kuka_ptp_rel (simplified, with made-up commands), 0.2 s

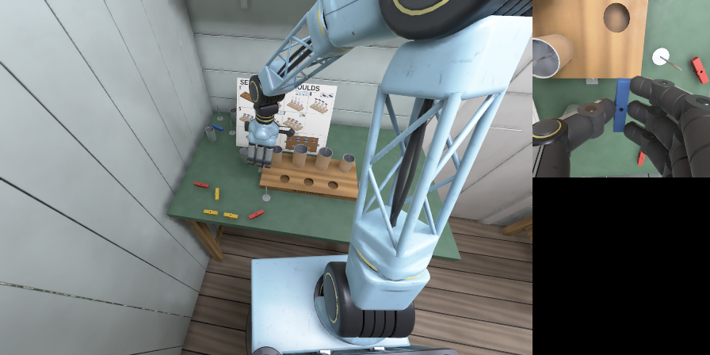R joints 3 19 25 120 -4 44 -143, 550 193 117, -6 8 -100, -97 23 8, 12, tips 0 -18 176, 30 17 178, 0 17 178, -30 15 178. Torso joints 450. Base. Camera 13 200 745, 58 -3 -82, -5 -100 0

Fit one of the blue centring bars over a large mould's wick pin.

PTP_REL {A1 4.60, A2 -0.66, A3 -1.04, A4 -1.42, A5 0.51, A6 2.39, A7 -6.41}
GRIP(0.0)
